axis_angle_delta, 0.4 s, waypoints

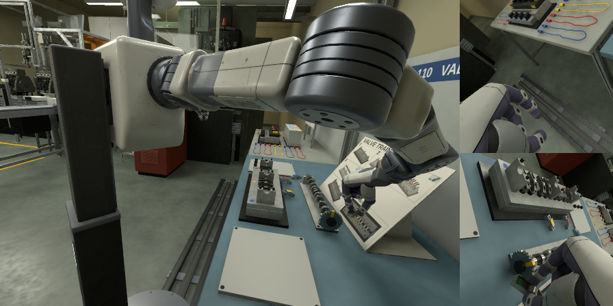R 402 -527 997, 24 -6 -97, 23 97 0, 1, tips 15 36 124, 16 58 126, 7 44 63, -10 41 57, -21 41 52. L 545 420 1103, 0 0 -100, -95 -30 0, 0, tips 16 -48 121, 21 -80 125, 6 -43 74, -10 -40 66, -22 -39 59. Base. Camera -187 -659 1270, 65 71 -28, 75 -66 7

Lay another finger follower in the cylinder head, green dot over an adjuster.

right position: 3.5 12.0 2.1; rotation: 0.04 0.00 -1.00 12.3; gripper: 0.1; thumb: 0.2 1.2 -0.4; index: 0.2 -1.2 -0.4; middle: 0.0 0.1 -0.1; ring: -0.1 0.0 0.0; little: 0.0 0.1 -0.1
left position: 0.0 0.0 0.0; thumb: 0.0 0.0 0.0; index: 0.0 0.0 0.0; middle: 0.0 0.0 0.0; ring: 0.0 0.0 0.0; little: 0.0 0.0 0.0
base: 0.0 0.0 0.0
